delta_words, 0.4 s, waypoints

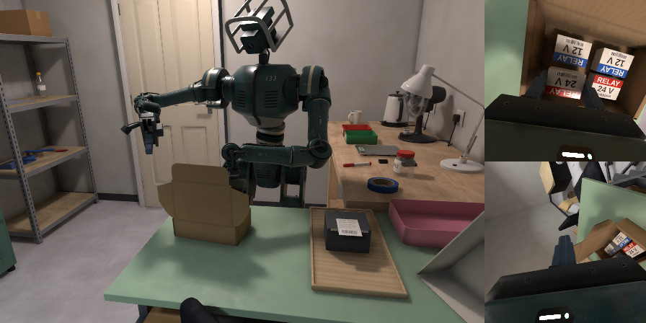R -302 270 978, 17 46 -87, -8 89 45, 0. L -65 501 974, -8 96 -26, -95 1 31, 61. Base. Camera 1393, -1 31 95, 100 3 0

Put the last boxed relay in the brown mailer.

R right 0 tipaway 0 L down 24 tipaway 0 open 12 B500500500
